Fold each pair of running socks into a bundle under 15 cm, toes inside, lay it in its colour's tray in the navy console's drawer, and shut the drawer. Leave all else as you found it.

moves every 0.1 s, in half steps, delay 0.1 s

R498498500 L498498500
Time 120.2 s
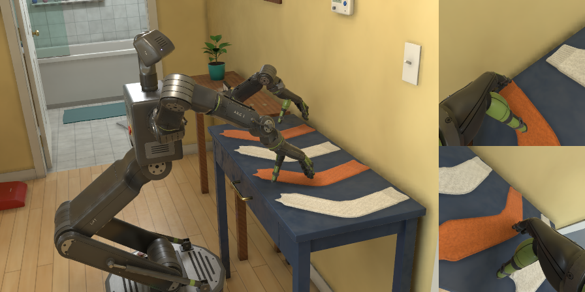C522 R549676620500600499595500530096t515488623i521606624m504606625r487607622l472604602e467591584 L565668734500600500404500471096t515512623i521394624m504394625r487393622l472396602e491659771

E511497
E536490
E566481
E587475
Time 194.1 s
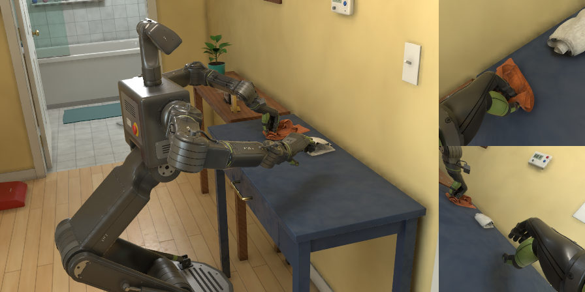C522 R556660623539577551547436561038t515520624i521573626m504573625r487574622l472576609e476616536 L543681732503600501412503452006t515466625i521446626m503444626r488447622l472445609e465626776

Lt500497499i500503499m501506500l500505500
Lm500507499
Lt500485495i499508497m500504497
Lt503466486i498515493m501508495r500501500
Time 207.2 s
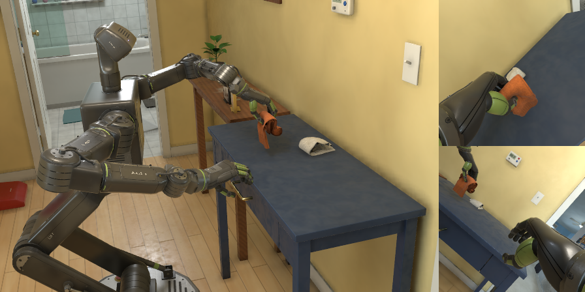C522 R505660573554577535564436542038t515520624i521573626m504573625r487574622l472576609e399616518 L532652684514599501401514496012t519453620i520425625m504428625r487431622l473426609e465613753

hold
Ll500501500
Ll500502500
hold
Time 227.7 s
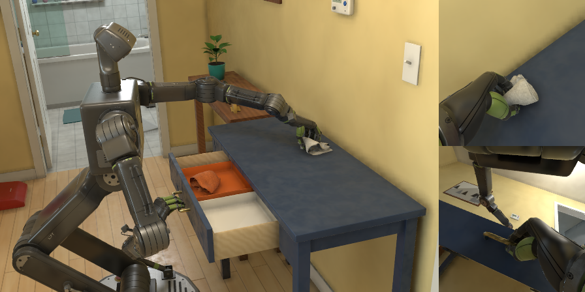C522 R453709642575510565508401506000t516541624i521554627m504547623r487547621l472549609e442688553 L576681692515599504406516471032t515471624i521424625m504424625r487438623l472445609e479630725

Lt500495500
R490498495 Lr500502499
L496504500t499495500
Lt499494499
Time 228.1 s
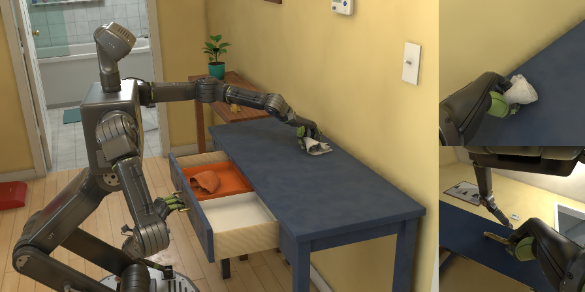C522 R453709642575510565508401506000t516541624i521554627m504547623r487547621l472549609e442688553 L576681692515599504406516471029t516468625i521423625m504423625r487437622l472450609e479630725

Lt499494499r500501500
Lt500494499
Li500500501
Lt500495499
Lt500495500
Li500500499
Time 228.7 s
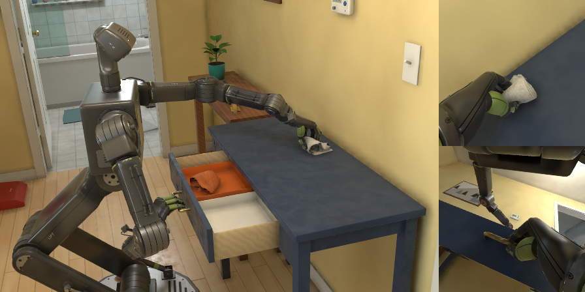C522 R453709642575510565508401506000t516541624i521554627m504547623r487547621l472549609e442688553 L576681692515599504406516471026t515464625i521422626m504423625r487435622l472451609e479630725

hold
Lt501482493i500512498m500506499r500495499l499484501
Lt504466483i500522496m500511498l500478500
Lt506457472i499528493m500514496
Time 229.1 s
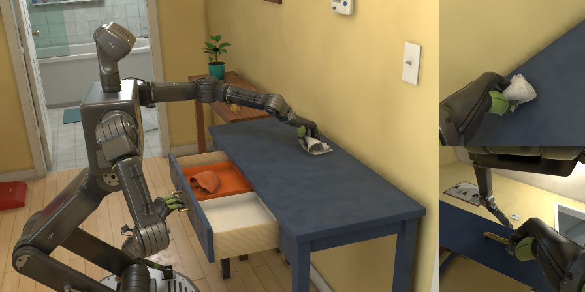C522 R453709642575510565508401506000t516541624i521554627m504547623r487547621l472549609e442688553 L576681692515599504406516471018t516458624i521425625m504424625r487433622l471443610e479630725

Lt506465477r501502499
Rt504538478m501499500l501498500 L496502500r501507498
L496496500t506469479r501506498
Ri496465480m501495496l502498500 L496476500r501506499
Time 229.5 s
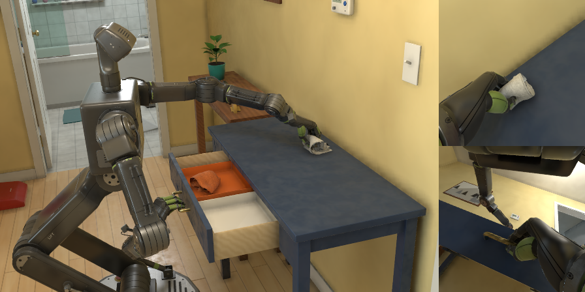C522 R453709642575510565508401506000t516541624i521554627m505547623r487547621l471549609e442688553 L576681692515599504406516471010t516451621i520426625m504426624r487431621l472429609e480630725

L492456499500500502500
L480436497
Rm499496498 L467428490r500504499
L457422487r500503499
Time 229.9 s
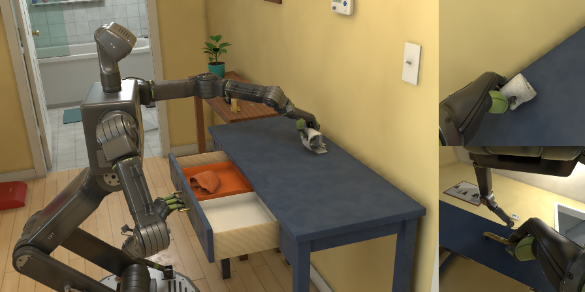C522 R453709642575510565508401507000t516541624i521554627m505546622r487547621l472549610e442688553 L572669691515599504405515471010t516451621i520426625m504427624r488432621l472429609e479625728

L451422484e488456527
L449420484e488454523
L453428487500500502500r500504499e491460515
L471454492
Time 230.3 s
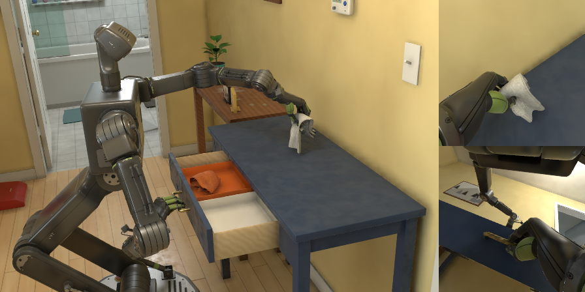C522 R453709642575510565508401506000t516541624i521554627m504546622r487547621l472549610e442688553 L562654688515599504405515471010t516451621i520426625m504427624r487432621l472429609e476616734

L488482497
hold
hold
hold
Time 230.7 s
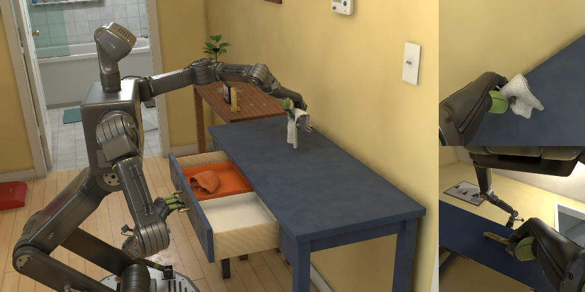C522 R453709642575510565508401507000t516541624i521554627m504546622r487547621l472549610e442688553 L561652688514599504405515471010t516451621i520426625m504427624r487432621l472429609e476615734

hold
hold
hold
hold
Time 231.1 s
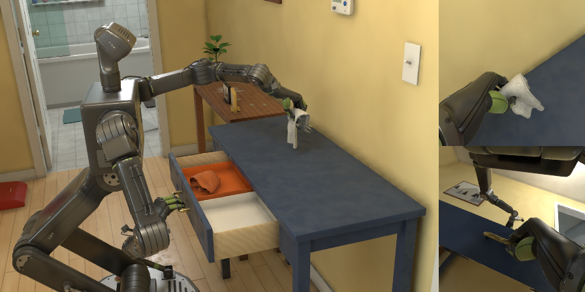C522 R453709642575510565508401507000t516541624i521554627m504546622r487547621l472549610e442688553 L561652688514599504405515471010t516451621i520426625m504427624r487432621l472429609e476615734

hold
hold
hold
Rt503537479i496465479l503497498
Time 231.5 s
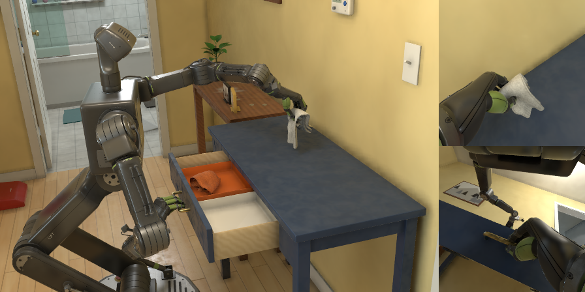C522 R453709642575510565508401507000t516541624i521554627m504546622r487547621l472549610e442688553 L561652688514599504405515471010t516451621i520426625m504427624r487432621l472429609e476615734

hold
hold
hold
Rt504537479i496465480m501496497l502499499
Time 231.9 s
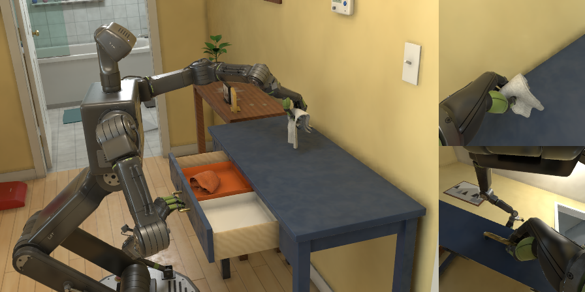C522 R453709642575510565508401507000t515541624i521553626m504546622r487547621l473548609e442688553 L561652688514599504405515471010t516451621i520426625m504427624r487432621l472429609e476615734

hold
hold
Rl501499500
hold
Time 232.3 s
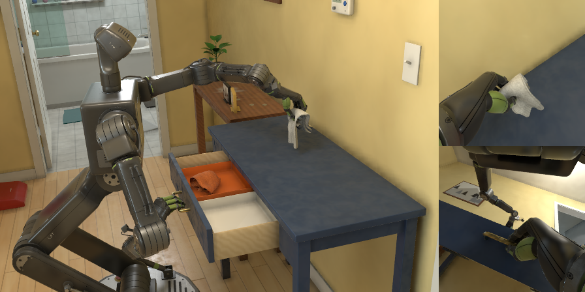C522 R453709642575510565508401506000t516541624i521554627m505546622r487547621l473549608e442688553 L561652688514599504405515471010t516451621i520426625m504427624r487432621l472429609e476615734

hold
hold
hold
hold
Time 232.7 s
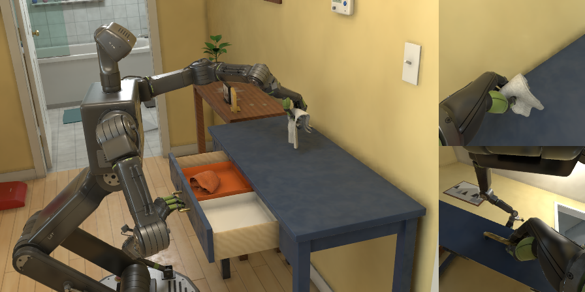C522 R453709642575510565508401506000t516541624i521554627m505546622r487547621l473549609e442688553 L561652688514599504405515471010t516451621i520426625m504427624r487432621l472429609e476615734

hold
L468498466500516500500
L441500432500534500500
L430500417500542500500
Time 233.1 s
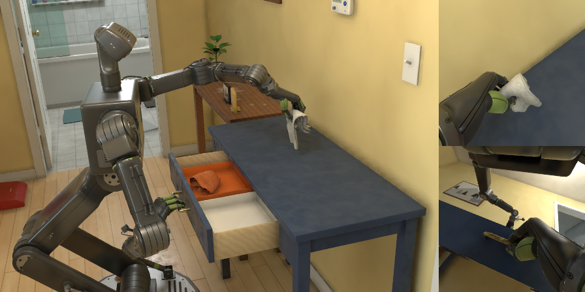C522 R453709642575510565508401506000t516541624i521554627m505546622r487547621l473549609e442688553 L555652681515599503403515483010t516451621i520426625m504427624r487432621l472429609e475615736

L430500417500542500500
L430502417500542500500r501503499e498502506
L430504419498544500500e500498500
L432502419498544502500
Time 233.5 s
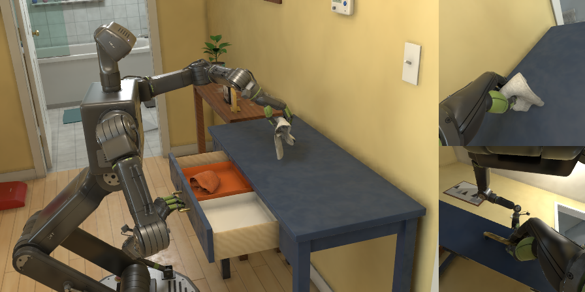C522 R453709642575510565508401506000t516541624i521554627m505546622r487547621l473549609e442687553 L542653665515599499402515511009t518451621i520426625m504427624r488433621l472429609e475616737

L432502419500542502500
Rl500499499 L430502417500542500500
L430502419500542500500
L431502421500542500500
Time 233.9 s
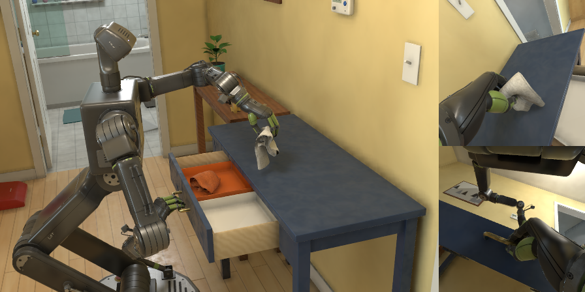C522 R453709642575510565508401506000t516541624i521554627m505546622r487547621l472549608e442688553 L528654648514599494410515541008t519450621i519425625m504428624r488433621l472429609e476617735

L432502419498542502500e512502469
L432502419498542502500e512500467
L434502419500542500500
L435508423500540500500
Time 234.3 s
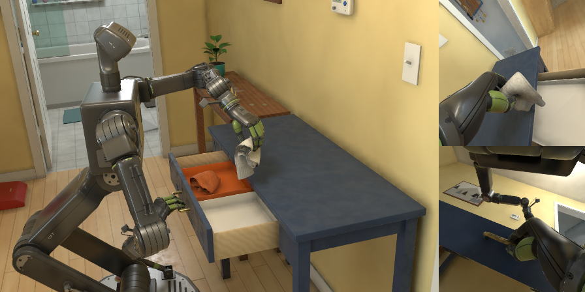C522 R453709642575510565508401506000t516541624i521554627m505546622r487547621l472549608e442687553 L513655630511599490427514567008t520450621i519425625m504428624r488433621l472429609e478618729

L441516432498536500500
L452534446498530500500
L465552459500522500500
L480574476500512500500
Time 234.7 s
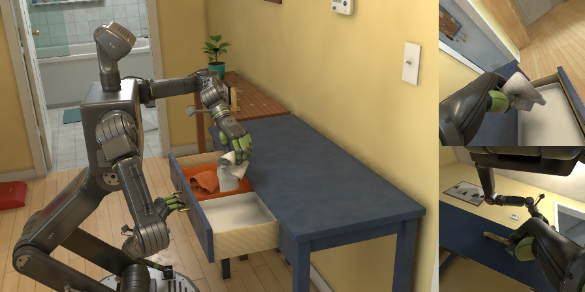C522 R453709642575510565508401506000t516541624i521554627m505546622r487547621l472549608e442687554 L502661617508599488446515583007t521449620i519425625m504428624r488434621l472429609e481621721

L489590491e501550492
Re498500496 L494602500500502500500
L496602502
L491598509
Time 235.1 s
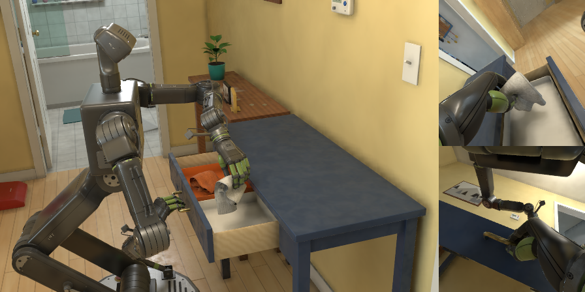C522 R453709642575510565508401506000t516541624i521554627m505546622r487547621l472549608e442688553 L500681614508599488449515585007t521449620i519425625m504428624r488434621l472429609e481632719

L484602521
L480596529
L479590535
L480574531
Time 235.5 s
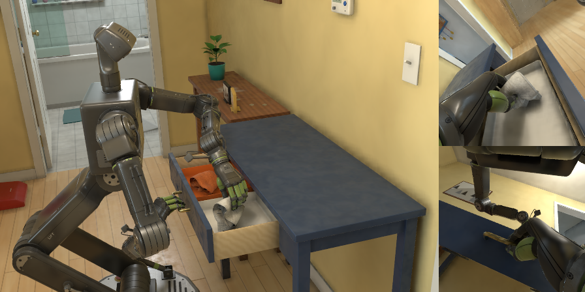C522 R453709642575510565508401506000t516541624i521554627m505546622r487547621l472549608e442688553 L497705620508599487449515585007t521449620i519425625m504428624r488434621l472429609e476650723

L484556525t500472481m501509498r500501500
L489528513t497488493i501515498m501501500r500493502l500494500
Rt505537479m500495496 Lt494525506i502493502m500485502r499479502l500483500
L498492500t494552504i502479500m500477501r500473501l499475497
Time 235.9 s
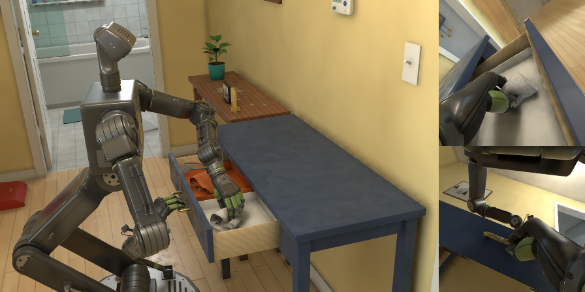C522 R453709642575510565508401506000t516541624i521554627m505546622r487547621l472549608e442688553 L495712623508599487449515585010t521451621i519425626m504427625r488430622l472426610e473655726

Rl500500501 L500492500t495556502i502476499m500476500r500477500l501482496
Lt498544496i501479497m500485499r500486499l501490496
Rt505536480m501496498 L498496500t500516497i500493499m500494499l501496498
Rl500498499 Lt500501500r500497499
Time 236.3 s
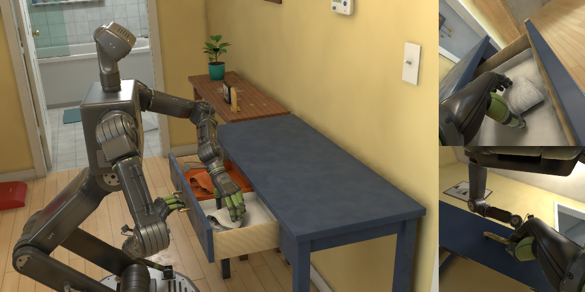C522 R453709642575510565508401506000t516541624i521554627m504545621r487547621l472550609e442688553 L495711623508599487449515585092t515508624i521400625m504402625r488403622l473406607e473655726

Lt500495501i500502501
hold
Li500501500
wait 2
L496470506
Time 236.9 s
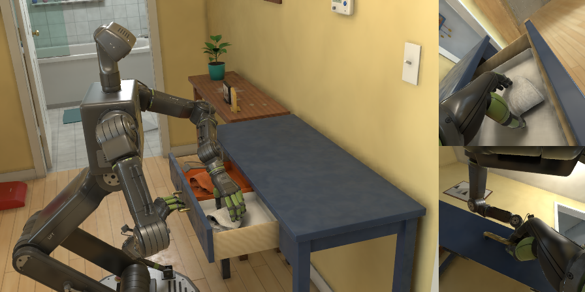C522 R453709642575510565508401506000t516541624i521554627m504545622r487547621l471549609e442688553 L495711623508599487449515585088t515504624i521402625m504401625r488401622l473403606e473655726

L493440508e513456511
L496418506e518442507
L498412500
L498406498
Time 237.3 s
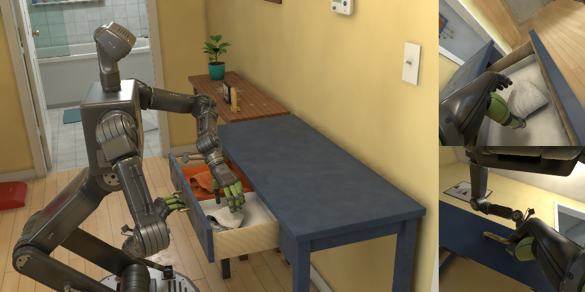C522 R453709642575510565508401506000t516541624i521554627m504545622r487547621l472549609e442687553 L494699624508599487449515585088t515505624i521402625m504401625r488401622l473403606e476644728

Rt504536480i496465479l501499500 L500404496
L500404496
L498404496e508438499
L496408506e503438508
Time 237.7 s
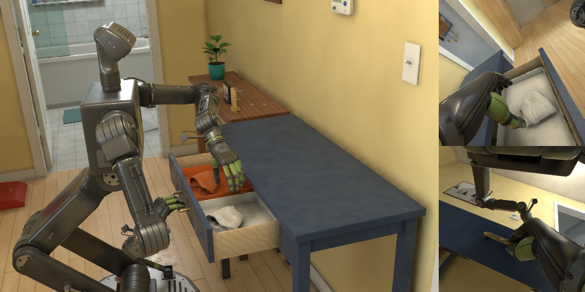C522 R453709642575510565508401506000t516541624i521553626m504545621r487547621l472549609e442688553 L494681624508599487449515585088t515505624i521402625m504401625r488401622l473403606e478635728

L493414518e499442518
L485426539e487456537
L484434553e478458555
L487464539
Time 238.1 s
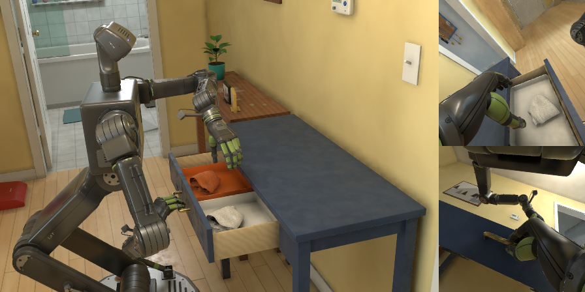C522 R453709642575510565508401506000t516540624i521553626m504545621r487547621l472549609e442687554 L493661629508599488449515585088t515505624i521402625m504401625r488401622l473403606e476620735

L493488514
hold
Rl502498499
hold
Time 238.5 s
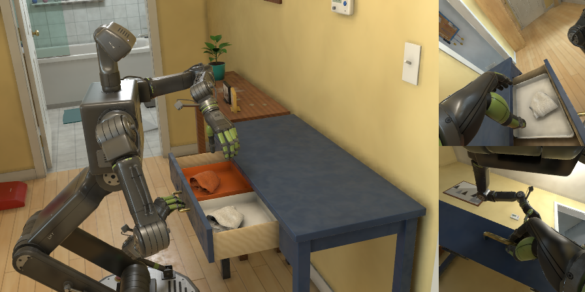C522 R453709642575510565508401506000t516541624i521553626m504545621r487547621l472549609e442687553 L492659633508599488449515585088t515505624i521402625m504401625r488401622l473403606e475620737

hold
R500498498
R514498503
R535498509
R559498516
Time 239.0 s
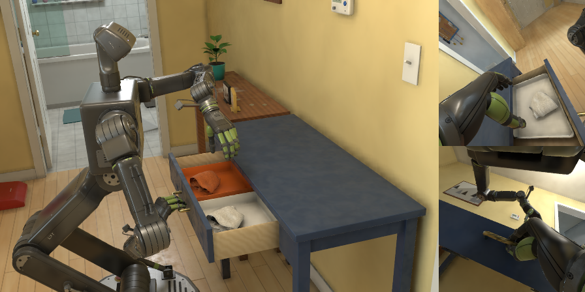C522 R454709643575510565508401506000t515542623i521550625m504544621r487547621l473547608e443687553 L492659633508599488449514585088t515505624i521402625m504401625r488401622l473403606e475620737

R590500526i496469481r499504504e541490515
R608500532r499505504e551488520
R614500534r498506504e551488522
R612500534498500500500t505534481e546488523
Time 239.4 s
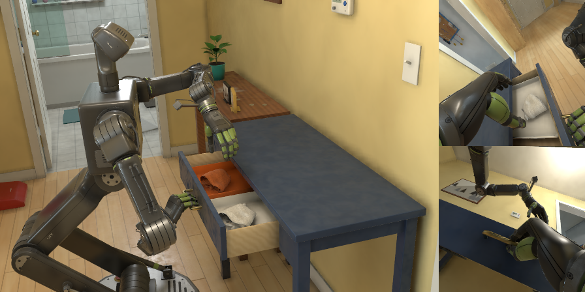C522 R470709647575510565508400506000t515543623i521549625m504544621r489543619l473547608e451685557 L491659632508599488449515585088t515505624i521402625m504401625r488401622l473403606e475620736

R612500534e544488527
R612500534e544488531
R612500534t506534481r498507504e542490533
R608500534e539490537
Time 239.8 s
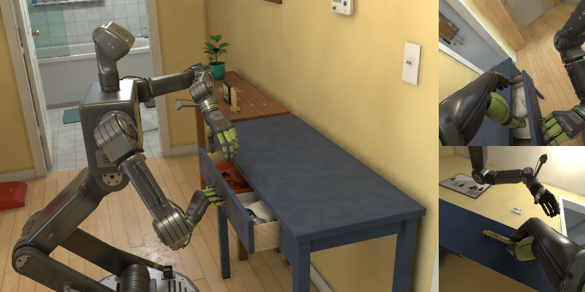C522 R491709653575510565508400506000t515543623i521549625m504545621r488543619l473547608e460684563 L491659632508599488449515585088t515505624i521402625m504401625r488401622l473403606e475620737

R590500529
R571500523i496468480
R549500516
R535500513
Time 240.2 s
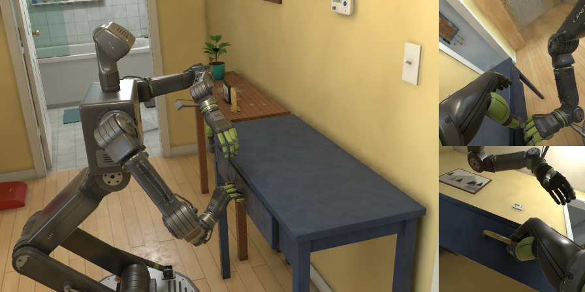C522 R506709658576510565508400506000t515543623i521549625m504545621r488543619l473547608e463683567 L492659632508599488449514585088t515505624i521402625m504401625r488401622l473403606e475620737

R529500510r498508505
R529500510
R523500510
Rt507539475i497476487r499504503
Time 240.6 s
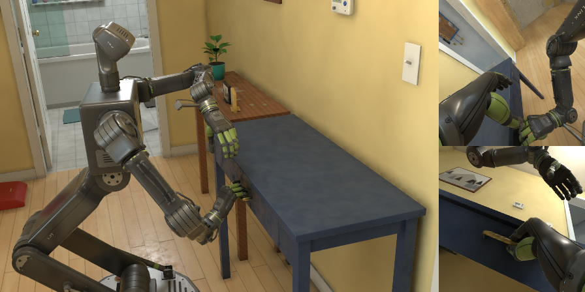C522 R510709659576510565508400506000t515543623i521549625m504545621r488543618l473547608e465683569 L491659632508599488449514585088t515505624i521402625m504401625r488401622l473403606e475620737

hold
hold
Rt506537476
hold
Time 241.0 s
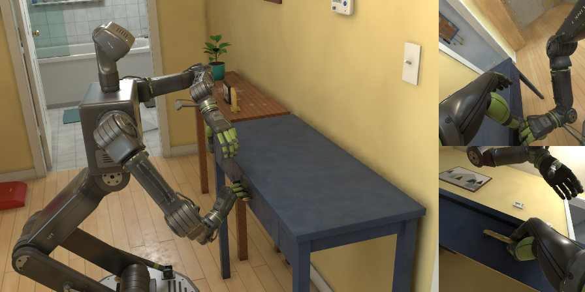C522 R510709659576510565508401506000t515545622i521551626m504545621r489541618l473547608e465683569 L491659632508599488449514585088t515505624i521402625m504401625r488401622l473403606e475620737

R510498505
R496498500
R490496499t503520491i498486494m500498499r499503502
Rt500499500i500499500m500499500r500499499
R492496499t500498500i500501500m500502500r500502500l500502500
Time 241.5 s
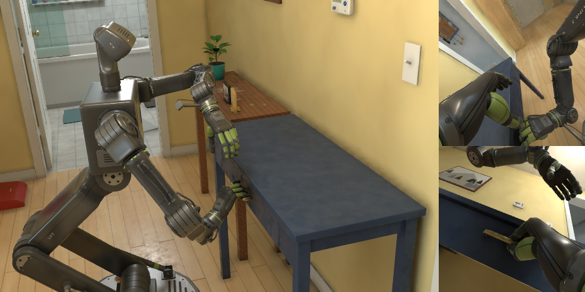C522 R510709659576510564508401506000t515544622i521552626m504545621r489542618l473547608e464683569 L492659633508599488449514585088t515505624i521402625m504401625r488401622l473403606e475620737

Rt500496500i501505500m500504500r500504500l500505500
Rt499489500i500511499m500510501r499517502l499511501
Rt499473501i501526498m499527504r498527504l498526501
Rt500479501i500523497m500523503r499522503l499521502
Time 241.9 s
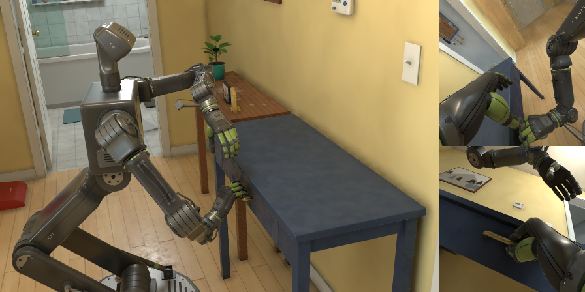C522 R509709659575510565508401506000t515539623i521556627m504549621r488547618l473552608e464683568 L492659633508599488449515585088t515505624i521402625m504401625r488401622l473403606e475620737

Rt500487501i500513498m500517502r499519502
Ri499501500m500507501r500515501l501509499
Rm500504501r500513501
Rr500513501
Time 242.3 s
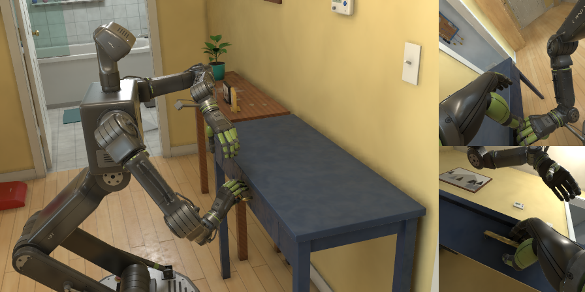C522 R508709659575510565508401507041t515519624i521577625m504573625r487569621l472573610e464683568 L492659633508599488449514585088t515505624i521402625m504401625r488401622l473403606e475620737

Rt500499500r500511501
R492494493e504494494
R473492480e498492478
R454492465r500499500e487492461
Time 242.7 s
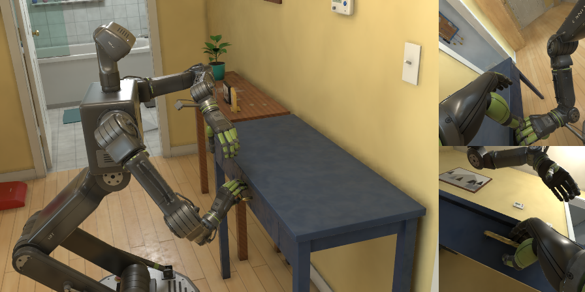C522 R507709657575510565508400506042t515518624i521575625m504575625r488582621l473578609e464682566 L492659633508599488449514585088t515505624i521402625m504401625r488401622l473403606e475620737

R443492454r500494500e479492452
R438490447e476488450
R434490445e472486450
R447492456r500498500e479488460
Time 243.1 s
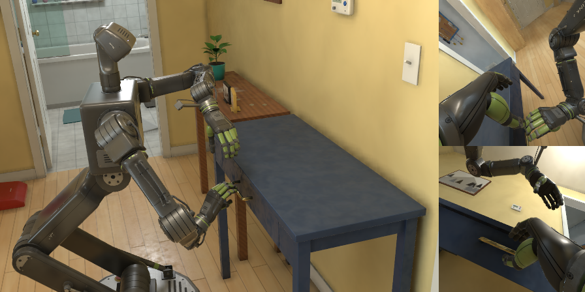C522 R495707647575510565508401507042t515518624i521575625m504575625r488577622l473578609e459680555 L492659632508599488449515585088t515505624i521402625m504401625r488401622l473403606e475619737

R475496480e489496481
R494498498
R500498502
hold
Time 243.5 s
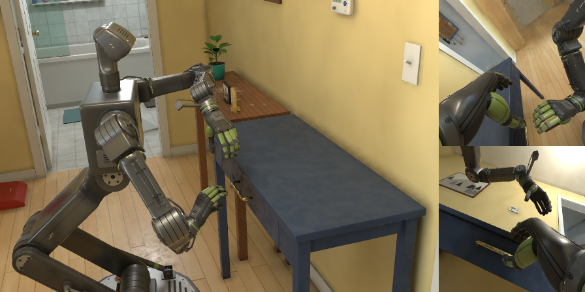C522 R490707643575510565508401507042t515518624i521575625m504575625r488576622l473578609e457679553 L492659632508599488449514585088t515505624i521402625m504401625r488401622l473403606e475620737

hold
hold
hold
hold
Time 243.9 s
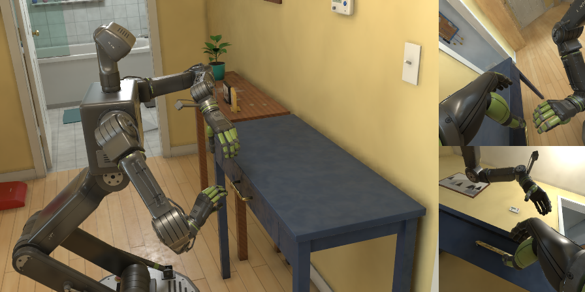C522 R490707643575510565508401507042t515518624i521575625m504575625r488576622l473578609e457679553 L492659633508599488449514585088t515505624i521402625m504401625r488401622l473403606e475620737

R498498502
hold
hold
hold
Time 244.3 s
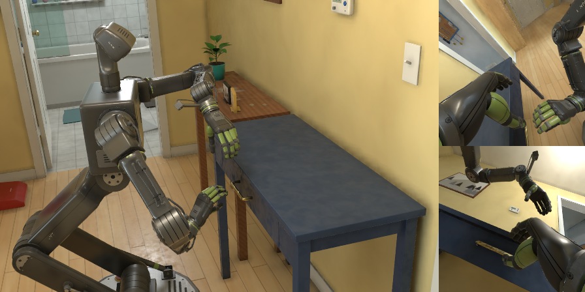C522 R490707643575510565508401507042t515518624i521575625m504575625r488576622l473578609e457679553 L492659633508599488449514585088t515505624i521402625m504401625r488401622l473403606e475620737

done
